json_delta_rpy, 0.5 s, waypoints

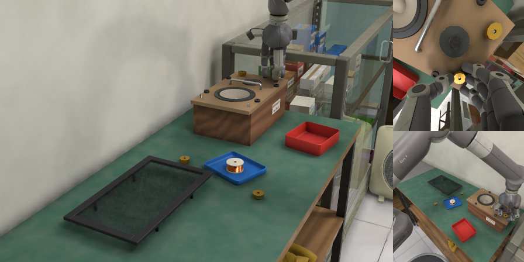R 523 -454 149, 1 -5 -100, 26 -96 6, 23, tips 0 -22 175, 30 16 176, 0 25 179, -30 15 176. Base. Camera 378 1218 683, 22 -88 -41, -97 -24 -1

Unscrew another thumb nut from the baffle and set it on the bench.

{"arm": {"position": {"x": -0.9, "y": -2.1, "z": 1.0}, "rotation": {"roll": 0.2, "pitch": -0.1, "yaw": 62.8}, "grip": 0.06, "thumb": {"thumb_x": 0.0, "thumb_y": 8.7, "thumb_z": -2.9}, "index": {"index_x": 0.0, "index_y": -0.1, "index_z": 0.0}, "middle": {"middle_x": 0.0, "middle_y": -9.2, "middle_z": -2.6}, "ring": {"ring_x": 0.0, "ring_y": -0.1, "ring_z": 0.0}}, "base": {"forward": 0.1, "left": 0.0, "turn_left": 0.0}}
